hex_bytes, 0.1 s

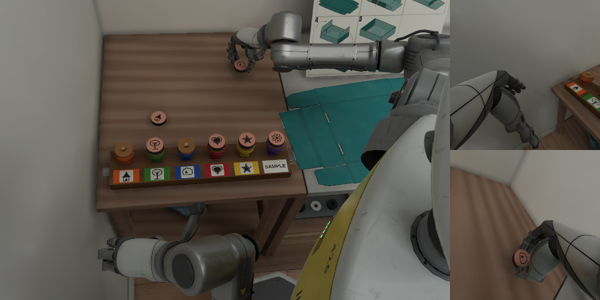R 115 903 846, -1 100 1, -69 -2 72, 36, tips 14 22 134, 26 74 135, 7 74 135, -11 44 66. L -105 791 242, -3 94 35, 100 2 4, 104, tips 9 10 133, 25 -112 135, 6 -113 135, -11 -113 131. Base. Camera 1718, 6 86 51, 100 -7 0

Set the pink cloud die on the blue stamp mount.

9167A37B18187FC7AACBA80080080080080080080080080080080D7F1800800800800800800000800800800800800800800800800800800800800800800
